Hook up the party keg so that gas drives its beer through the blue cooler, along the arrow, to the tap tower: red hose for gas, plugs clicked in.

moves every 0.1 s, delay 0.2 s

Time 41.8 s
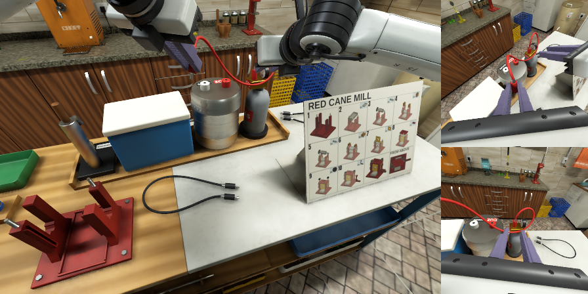C543 R532551380488557581599500515033e609526293 L487544363523574563594500466017e410522290 E495544

R518495458483484492500 L532509536508494494500
R520498462484484490500 L529506541513496494500
R521501468485484490500 L523504545517498494500
R519504476488486492500 L515507548520501495500
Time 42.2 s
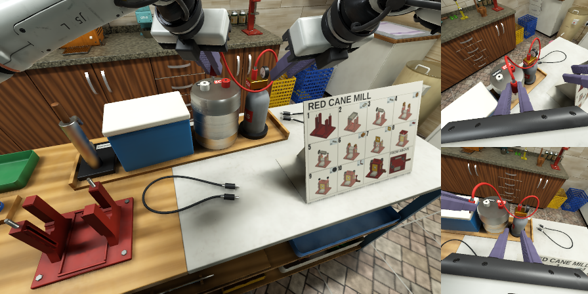C543 R539548361479575563593496536033e617522285 L500550377522569569596495474017e423526295 E495544

R516505484492490494500 L509511547521503496500
R511504492496494496500 L503514539519505498500
R506503497498497498500 L499514529515505499500e497518500
L497509518509504500500e498511500
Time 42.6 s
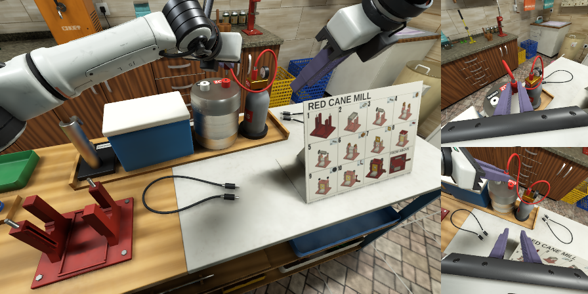C543 R547550352478585547584492553033e619522282 L506554397527546584596497471017e427536297 E495544

L498504509504502500500
L499501503
L499500501501500500500
hold
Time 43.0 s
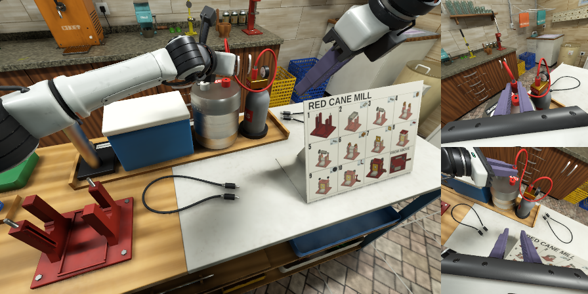C543 R548550352478586546583492555033e620522282 L505557404531536588594500466017e426539297 E495544

hold
hold
L500502500
L499504501
L499505501
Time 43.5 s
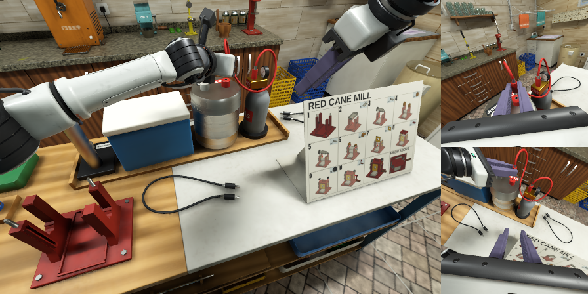C543 R548550352478586546583492555033e620522282 L505557404532536588594500466017e426540296 E495544

L500505501
L500506501
L500506501
L500505501
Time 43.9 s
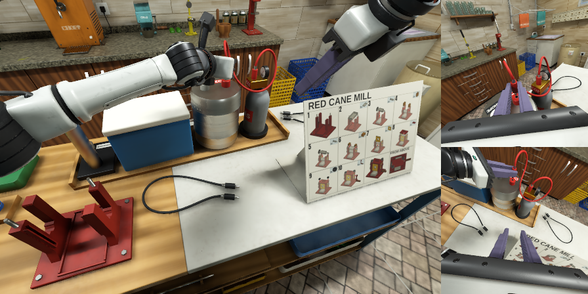C543 R548550352478586546583492555033e620522282 L505559404532536588594500466017e426541296 E495544

L500505501
L500506500
L500506500
L500506500
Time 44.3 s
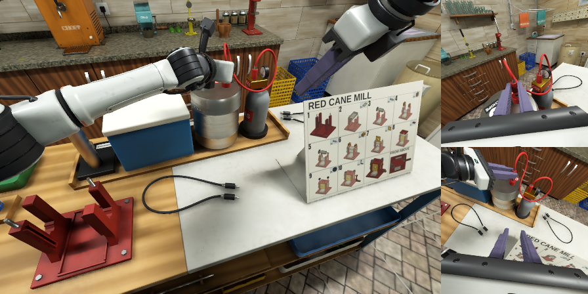C543 R548550352478586546583492555033e620522282 L505562405531536588594500466017e426543296 E495544

L499507500
L499508500
L499510500
L499510500
